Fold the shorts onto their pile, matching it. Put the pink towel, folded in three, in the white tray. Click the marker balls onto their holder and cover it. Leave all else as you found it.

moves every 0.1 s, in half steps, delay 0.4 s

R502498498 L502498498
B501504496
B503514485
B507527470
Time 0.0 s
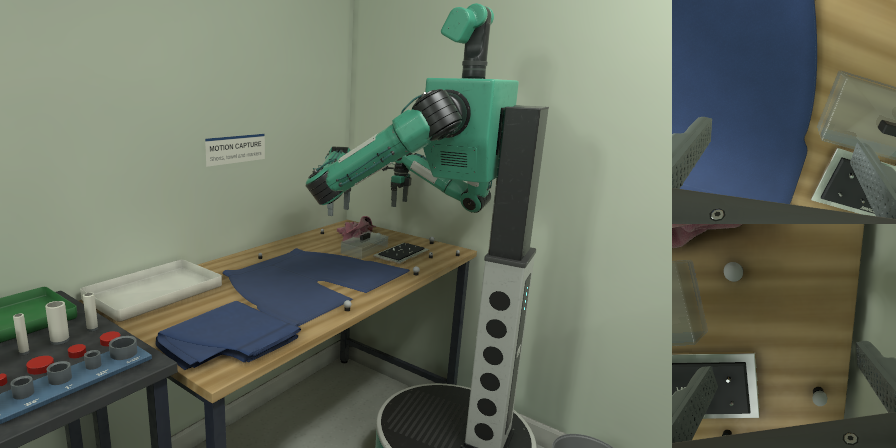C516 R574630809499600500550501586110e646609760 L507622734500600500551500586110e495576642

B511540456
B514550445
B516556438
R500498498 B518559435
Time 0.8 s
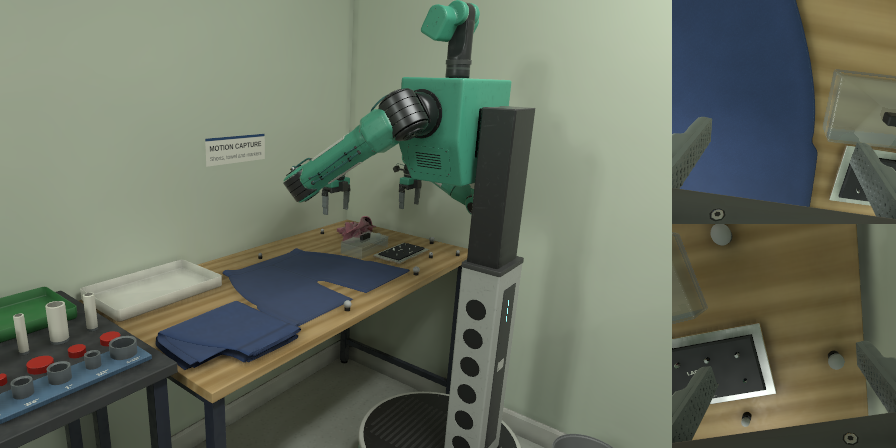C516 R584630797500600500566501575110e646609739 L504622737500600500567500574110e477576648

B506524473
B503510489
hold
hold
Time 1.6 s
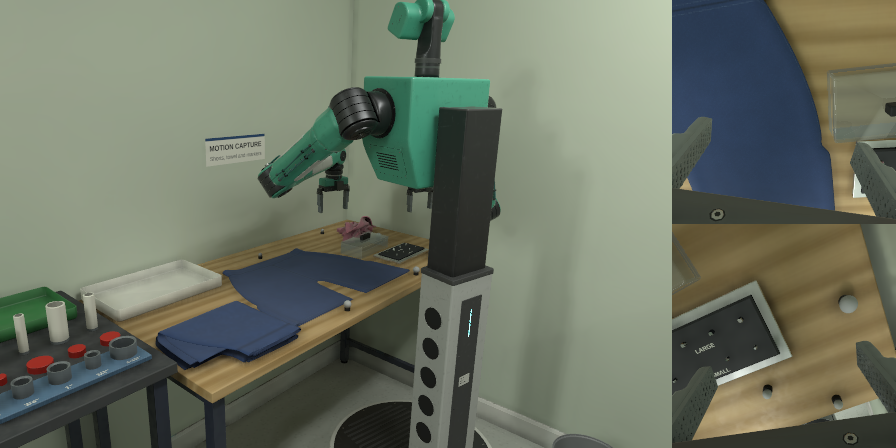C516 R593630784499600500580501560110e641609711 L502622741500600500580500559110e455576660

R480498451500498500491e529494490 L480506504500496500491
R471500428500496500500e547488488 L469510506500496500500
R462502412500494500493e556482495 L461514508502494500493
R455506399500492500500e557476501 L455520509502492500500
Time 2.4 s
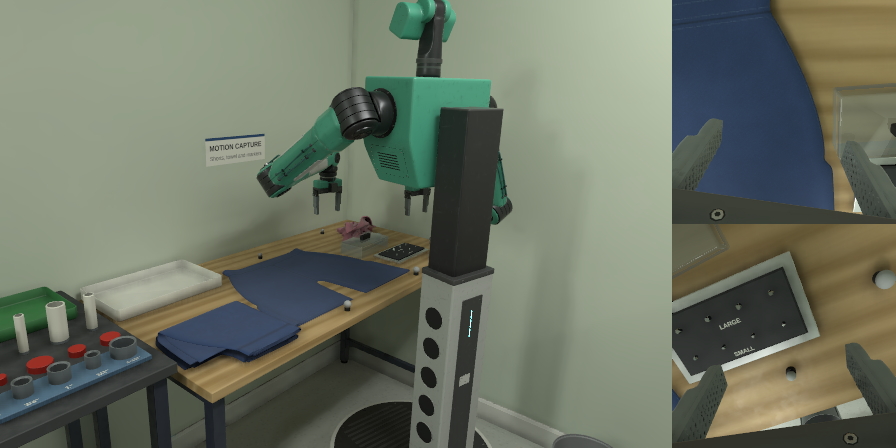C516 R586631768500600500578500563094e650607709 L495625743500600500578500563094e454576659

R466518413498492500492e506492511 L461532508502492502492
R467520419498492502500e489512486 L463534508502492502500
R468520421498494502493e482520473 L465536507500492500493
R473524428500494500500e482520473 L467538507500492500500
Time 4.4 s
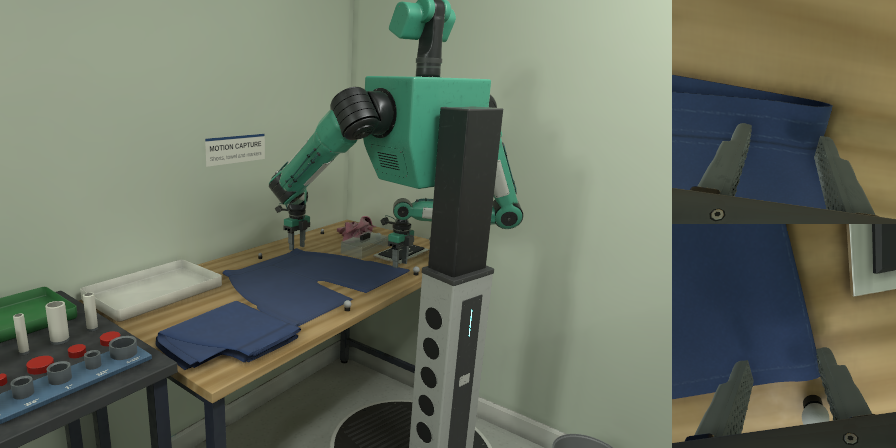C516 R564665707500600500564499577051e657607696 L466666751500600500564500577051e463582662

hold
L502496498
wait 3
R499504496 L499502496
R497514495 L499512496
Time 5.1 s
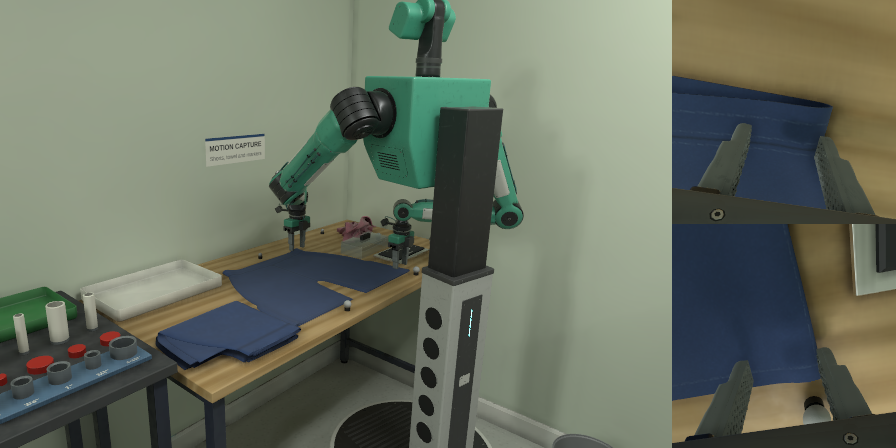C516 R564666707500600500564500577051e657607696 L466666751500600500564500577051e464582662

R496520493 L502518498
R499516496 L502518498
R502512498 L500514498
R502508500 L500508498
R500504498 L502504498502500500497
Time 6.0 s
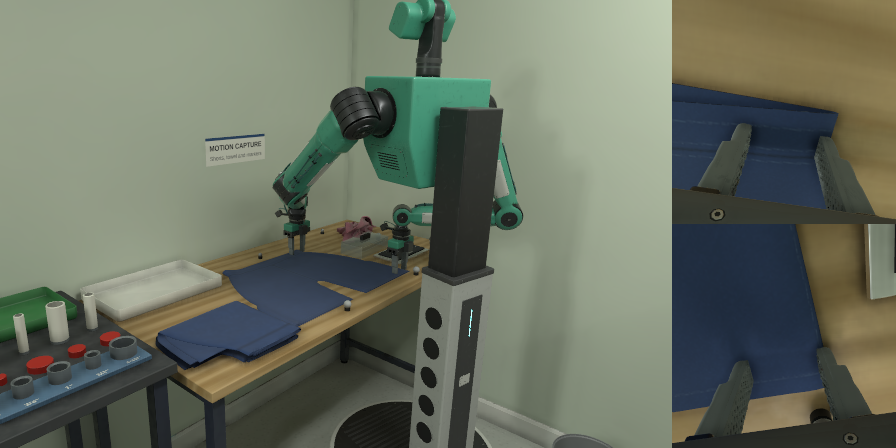C516 R563670706500600500564500577051e656608695 L466671751500600500564500577050e466583664

hold
hold
hold
R500504498500500498494 L499504496500500500494
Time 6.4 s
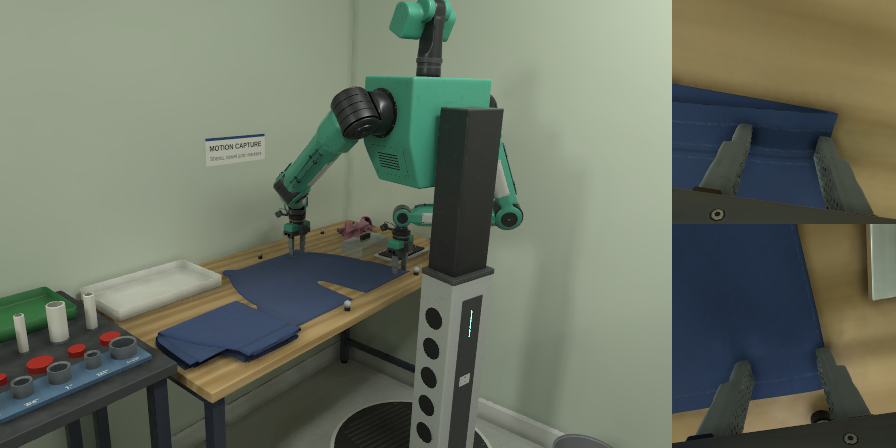C516 R563671706500600500564500577050e656608695 L466671751500600500564500577050e467583664

R499504496 L499504494
R499504496502500500493 L496504493502500500490
R497504495 L496504493
R499504494500500500494 L496504491500498500492
R498504492500500498500 L496506491
R499502494500500498493 L496504491500500500494
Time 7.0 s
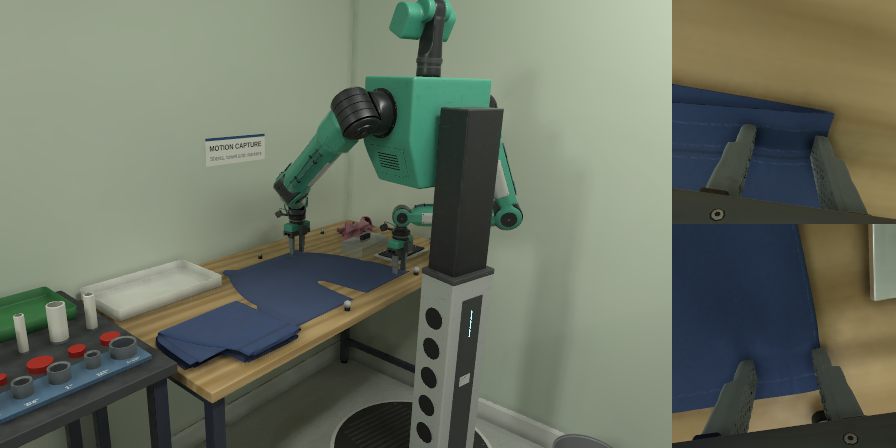C516 R563671706500600499564500577044e656608695 L466671751500600500564500577044e467583664

R496504493 L494504491
R498504492502500500494 L494506491500500500493
R498504492 L494504491
R498504492500500498493 L494504491500500500494
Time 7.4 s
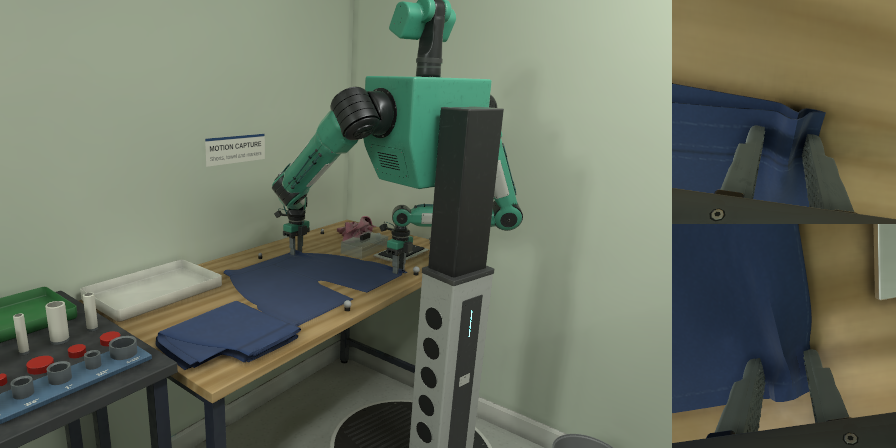C516 R562671705500600500564500577031e656608694 L465671751500600501563500577031e466583663

R498504492 L494506491
R498504492500500500495 L494506491498500500495
R496504493 L494504489
R496504491500500498495 L494504491
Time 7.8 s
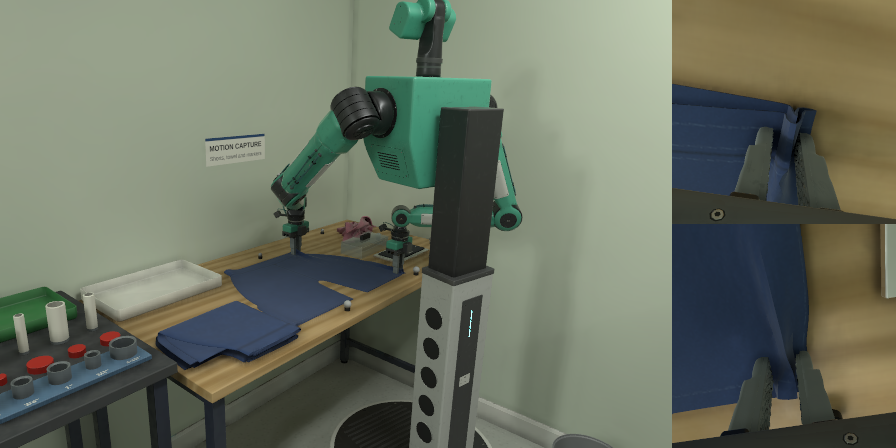C516 R562671705500600501564500577019e655609694 L465671750500600501564499577019e465583661

R498504490500500498495 L494504491
R498504492 L494504491
R501504494
hold
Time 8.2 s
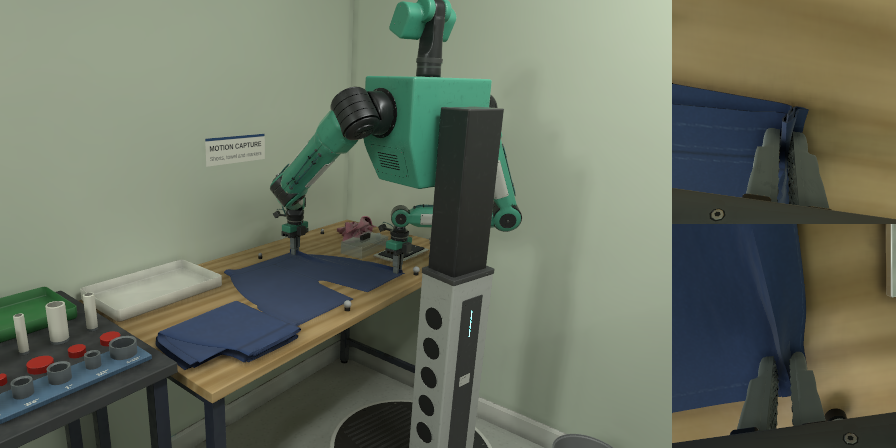C516 R561671704499600501564500577010e654609693 L464671749500600500564500577008e464584661

R501504496498498500490
hold
R503504495500500498500
hold
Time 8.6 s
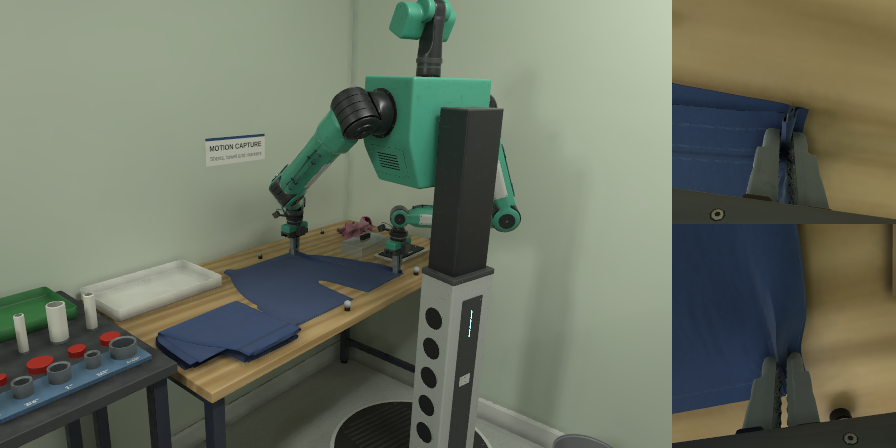C516 R560671703500600501564499577006e654610693 L464671748500600500564500577008e464584660

hold
R501492494 L494496493
R498480490 L492486489
R495464487 L490476490
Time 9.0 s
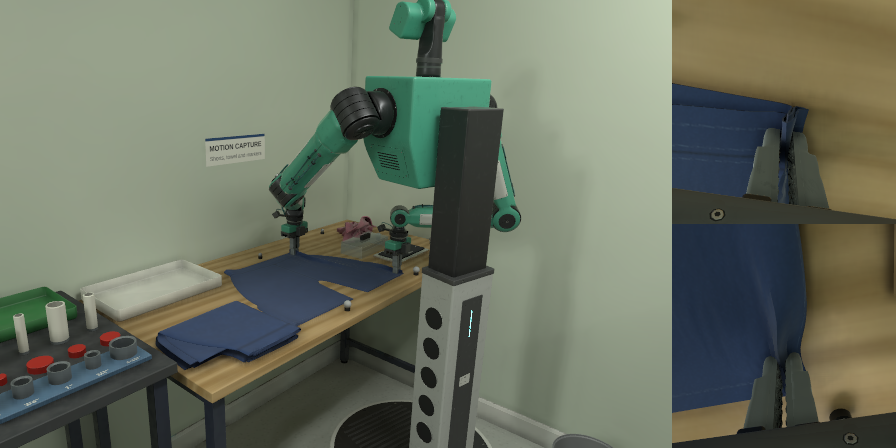C516 R560671703500600500564500577004e654609693 L464671748500600500564500577008e464584660

R493450483500498500500 L492468489
R490442482 L492466489
R488442482 L490468490
R486442480 L490470490
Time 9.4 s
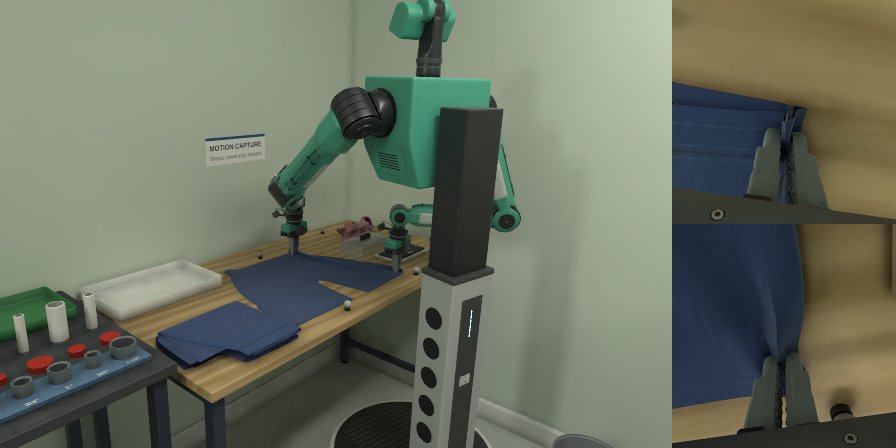C516 R560669703500600500564500577004e654610693 L463670747500600500564500577007e462584659

R483444479 L490472490
R481448475500500498500 L492472489
R478450472 L492474489
R475450468 L492474489
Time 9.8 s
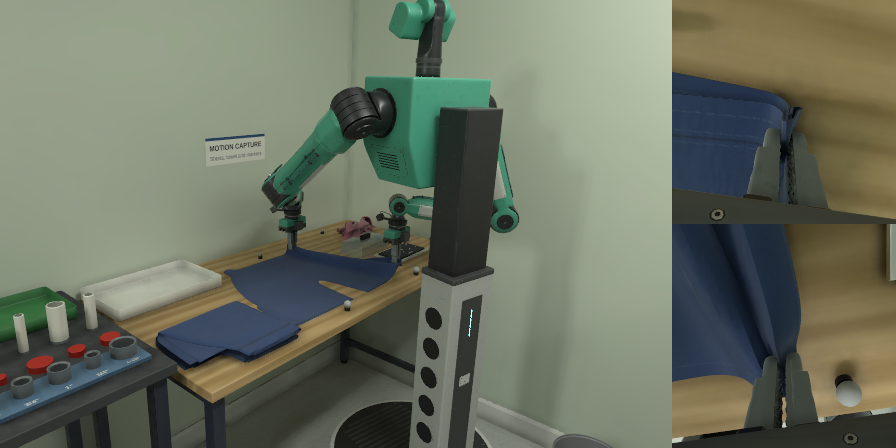C516 R558657699500600500563500577004e652610692 L461664745500600500564500577007e458583655

R475452466 L492476489
R477460468 L494480489
R476466470e458508525 L496484491
R476468470e453492601 L496486493
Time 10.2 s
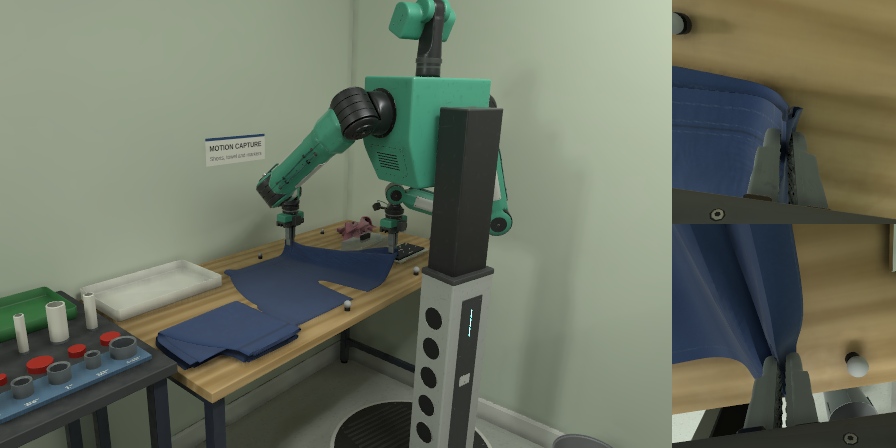C516 R554646695500600500563500577004e645613691 L459659743500600500564500577007e454582652

R478470472e445478640 L495486495
R480474473e441474622 L495488495
R483480477e448480578 L497490495
R490484480e464488544 L499492494
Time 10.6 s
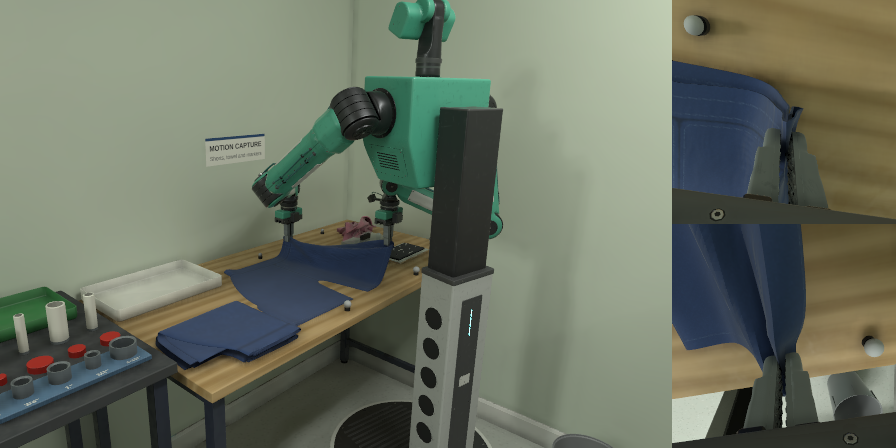C516 R549638689500600500563500577004e636616691 L458655742500600500564500577007e452582650

R497492486e482494520 L501494496
Re493496507
hold
hold
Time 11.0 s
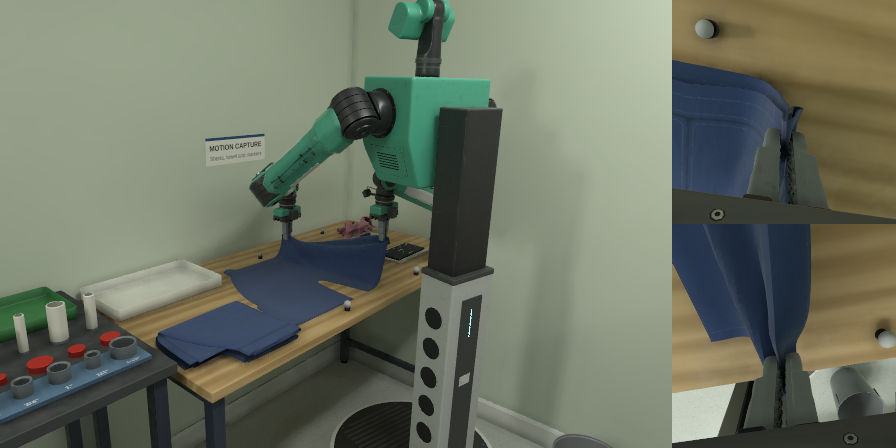C516 R544632683500600501563499578004e625611714 L457653741500600500564500577007e450581648

hold
hold
hold
hold
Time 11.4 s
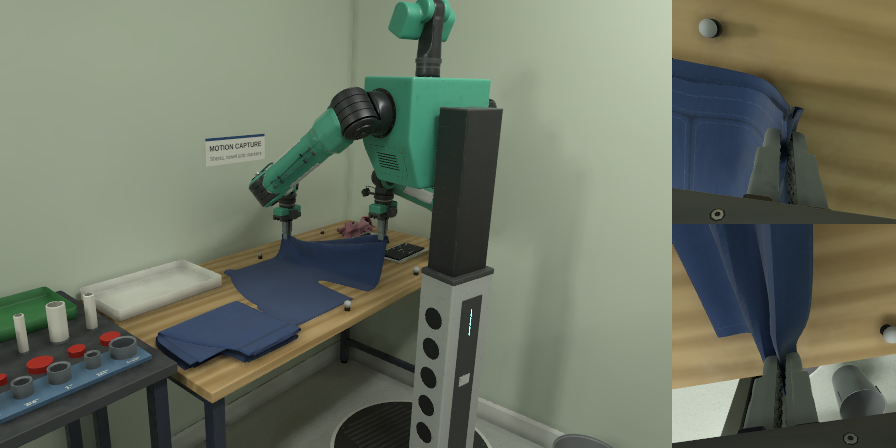C516 R543631681500600500563500578004e623610717 L457652740500600500564500577007e450581648

B500502500
B498509500
B494522500
B491536500
B488547500
B486555500
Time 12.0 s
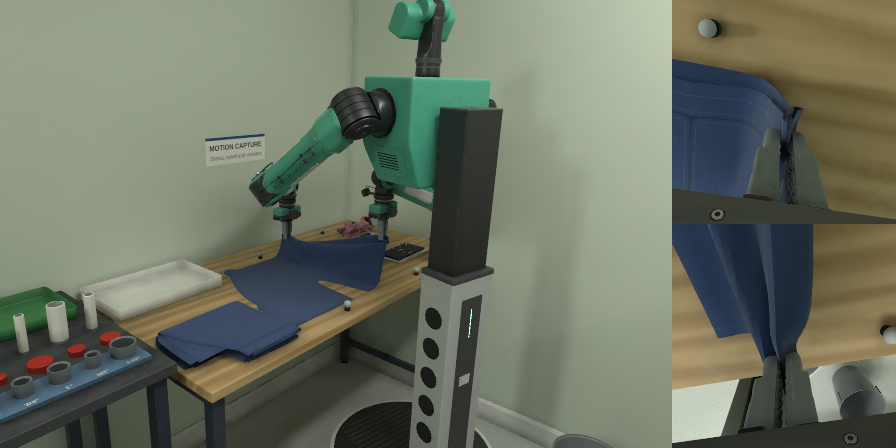C516 R543631681500600500563500578004e622610717 L457652740500600500564500577007e450581648

B485559500
B485559500
B486554500
B488547500
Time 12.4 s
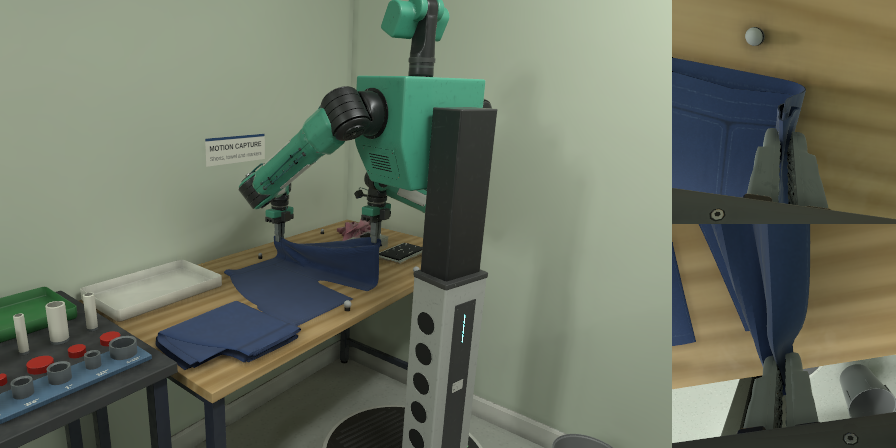C516 R534631670500600500563500578004e613611705 L448652729500600500564500577007e440581637

B491537500
B494524501
B497511501
hold
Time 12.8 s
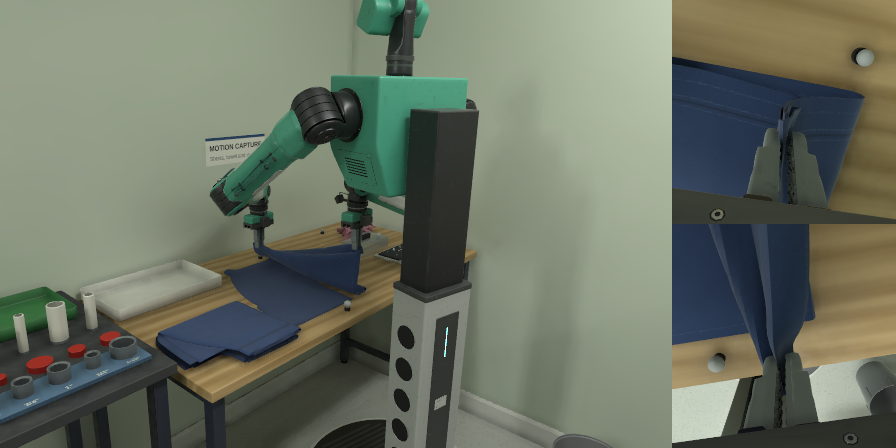C516 R517631650500600500563500578004e597610686 L431652709500600500564500577007e425581617

hold
hold
hold
hold
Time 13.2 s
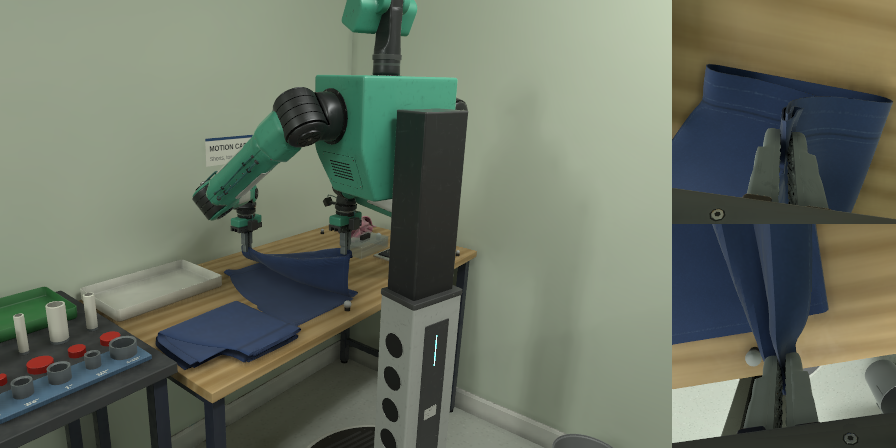C516 R510631641500600500563500578004e590610677 L423652700500600500564500577007e417581609

hold
hold
hold
hold
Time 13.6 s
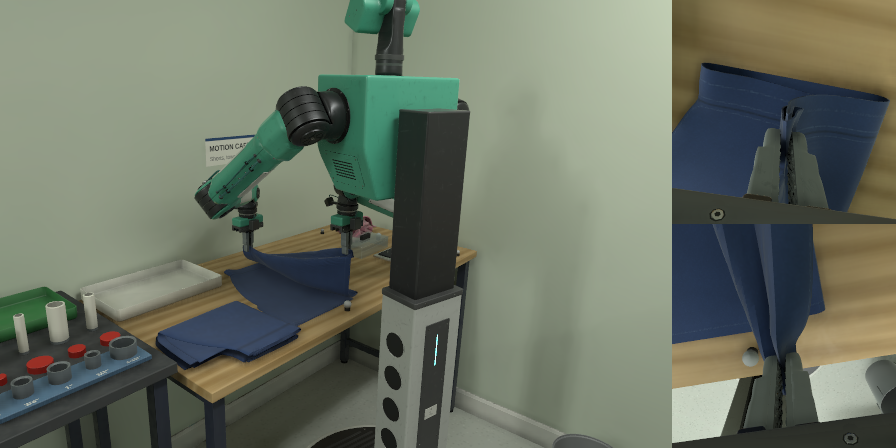C516 R511631642500600500563500578004e590610677 L424652701500600500564500577007e417581608

hold
R494500489e484500503 L499498496504500497500
R485502478502500498500e470500504 L499498494509500494500
R476504470504500497500e454500505 L496498493513500491500
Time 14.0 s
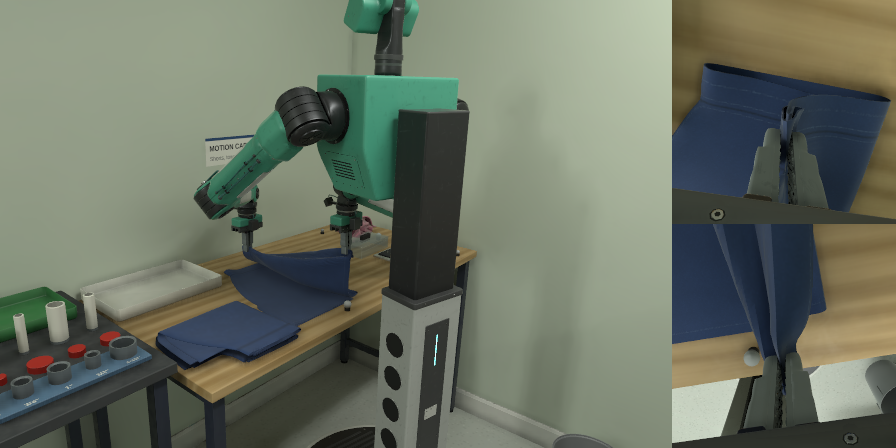C516 R510631642500600500563500578004e590610677 L424652700500600500564500577007e417581608

R470508461504500497500e445500503 L494498493516500489500
R467512456504500497500e442502497 L494500491518500486500
R467516456504500497500e443502489 L496500489519500484500
R465518458504502497500e449504480 L496500491519500484500
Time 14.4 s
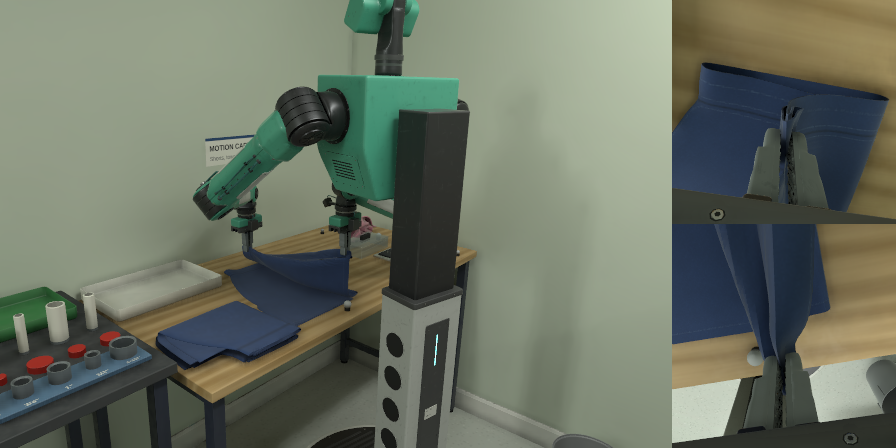C516 R509631640501600500563499578004e587611677 L424652700502600503563497577007e416582606

R467520458504502497500e456506472 L496500491519500484500
R469522457504500497500e459508470 L494500491519500484495
R472524461504500497500 L496502489521500483500
R472524463504500497500 L496502489522500485500
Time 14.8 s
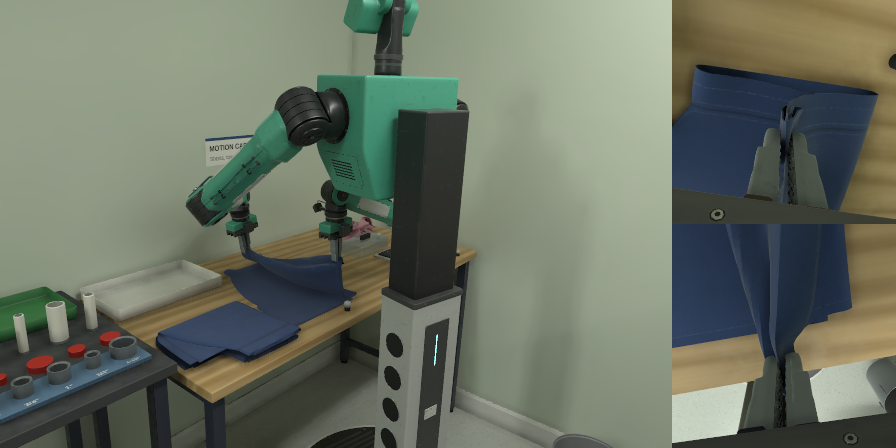C516 R502634631503600503563496578004e575611676 L423652699512598515562481576007e414584598

R474526462 L494502491520500486500
R474530464504500497500 L494504491519500484500
R477534468504500497500 L494506491519500484500
R477538468504500497500 L492508489520498486500
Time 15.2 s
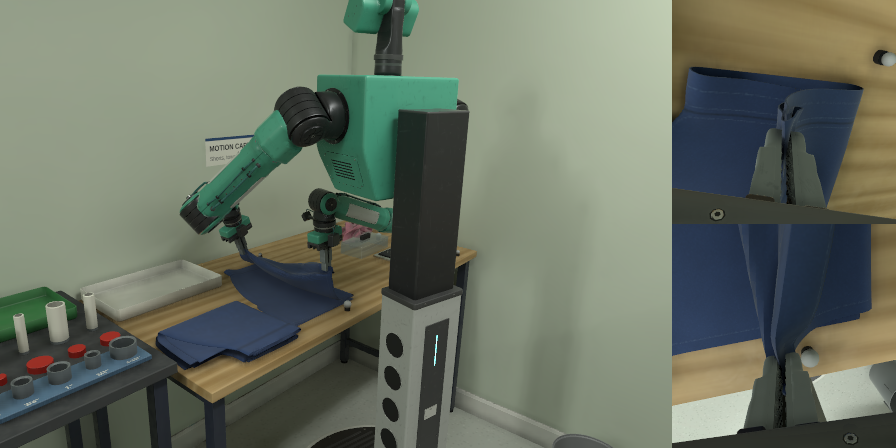C516 R494639623505600506563492577004e566612670 L421653697524593529559463572005e413587588

R478540470504500497500 L494510489520498486500
R480544469 L496512489519500484500
R480546471504500499500 L494512491519500484500
R483544477504500499500e478496480 L496512493518500486500
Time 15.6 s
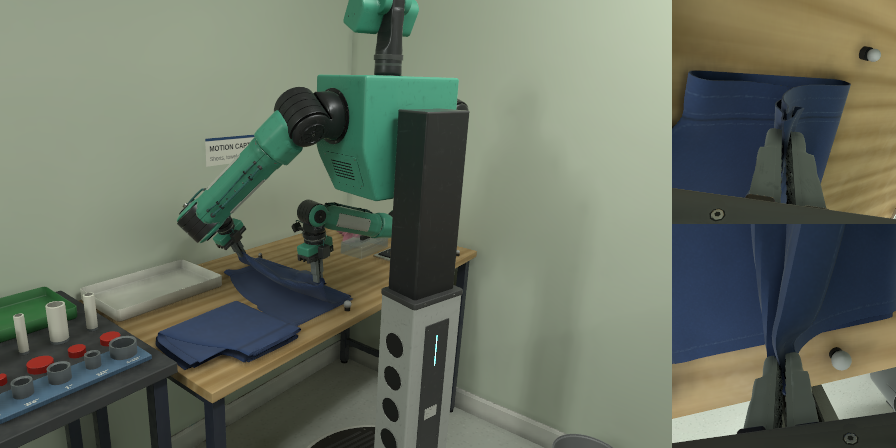C516 R488646615508599509563488577004e559613662 L420654695534584541554446565005e413590581

R488540480502500498500e478496484 L496512493516500489500
R491530486 L496508493513500491500
R496520489500500500500 L499504494509500494500
R499508494 L502500498
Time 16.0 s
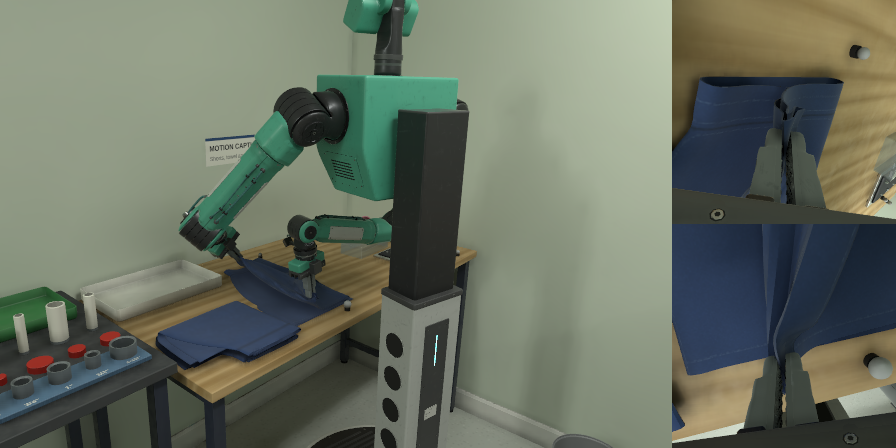C516 R483655609510599512563485576004e554613656 L418657692543573552546432557005e416594576

R504502497 L502498500
hold
hold
hold
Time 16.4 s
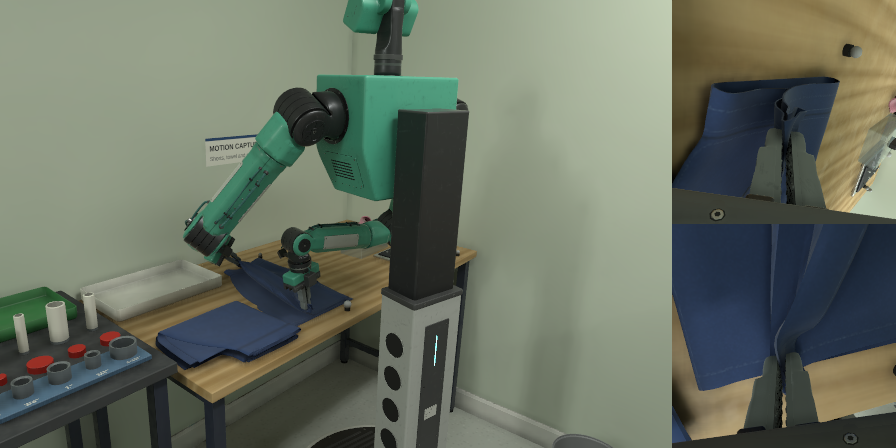C516 R480662606511599513563483576004e551613653 L417660691548565559542424550005e419596574

R502500500502500500516 L502498500500498500515
hold
hold
hold
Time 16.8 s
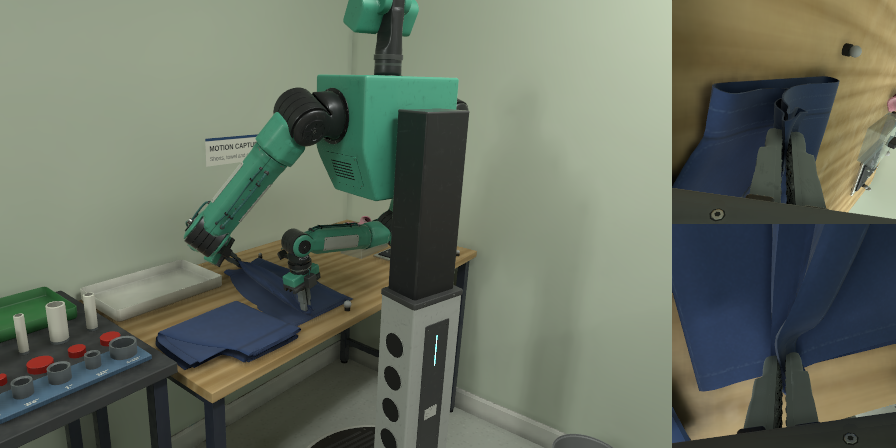C516 R480663605510599513563483576004e551613653 L417660691548565559542424550005e419596574

R502498500
hold
hold
hold
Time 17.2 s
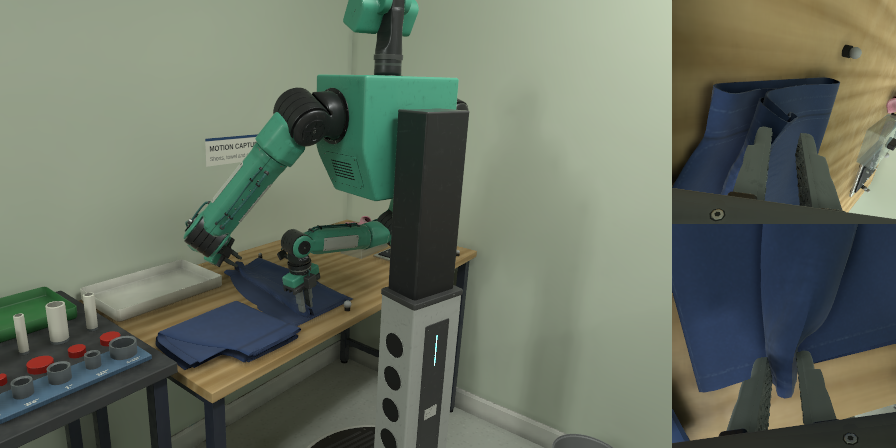C516 R480663605511598514562483576020e551613652 L417660691548565559541424550020e419596574

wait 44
R502498500498500500505 L502496498500500500505
R499498496496500503500 L497494495500500498500
R496496493495500505507 L492492489
R489496484489500508500 L486490480495500503500
R481494477482500514500 L482490471488500511504
R478492472479500518500 L480488469484500513500
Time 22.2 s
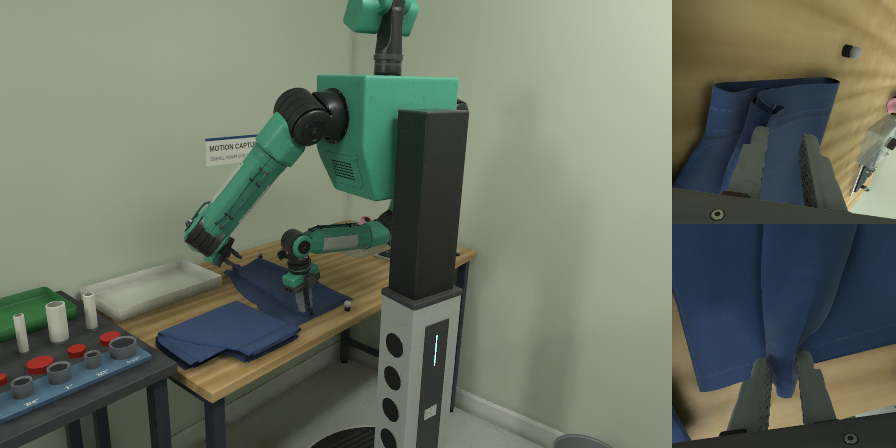C516 R480663605511599513563483576026e551613653 L416660691548565559541424550025e419596574

R478490474479500518507 L480488473482500514505
R484486483482500514500 L486486482481500516500
R491484496487500509505 L493482487479500518505
R495478503493500507500 L498478490477502519500e470470514
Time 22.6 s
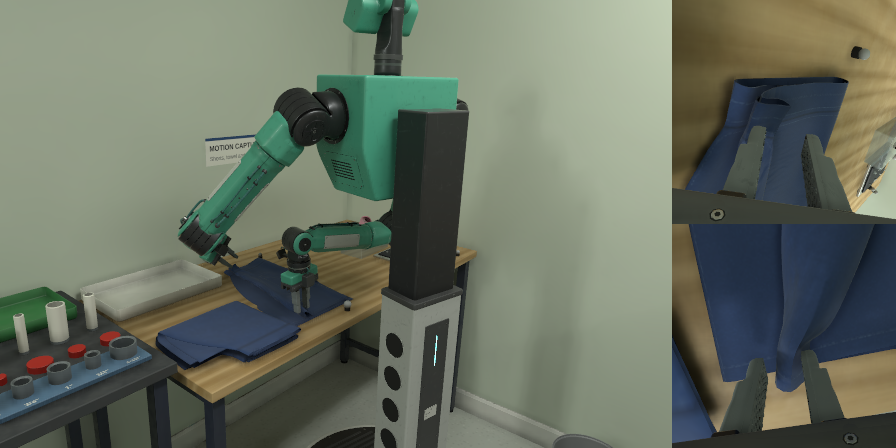C516 R477662602503600503563495577027e552613652 L413658686545570556544428554029e417595571

R495472505495500505505 L498474492475502519505
R493466506495500505500 L498468492475500519500
R491462508495500503504 L498464492477500517504
R491462508496500503500e491494514 L498464492479500517500
